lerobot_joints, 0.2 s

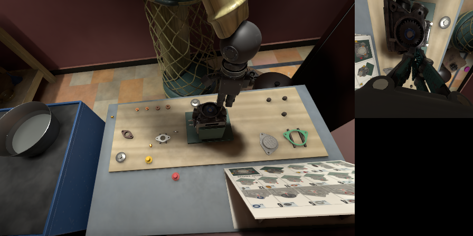R joints 143 34 -9 106 142 35 149, 651 -527 178, 0 0 -100, -56 83 0, 4. Torso joints 743. Camera 785 -843 670, -39 29 -87, 74 67 -10
{"j1.pos": 143.1, "j2.pos": 34.5, "j3.pos": -9.3, "j4.pos": 106.3, "j5.pos": 142.0, "j6.pos": 34.5, "j7.pos": 149.1, "grip.pos": 4, "t1.pos": 743.4}

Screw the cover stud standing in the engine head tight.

{"j1.pos": 143.2, "j2.pos": 34.5, "j3.pos": -9.4, "j4.pos": 106.4, "j5.pos": 142.1, "j6.pos": 34.5, "j7.pos": 149.2, "grip.pos": 0, "t1.pos": 743.5}
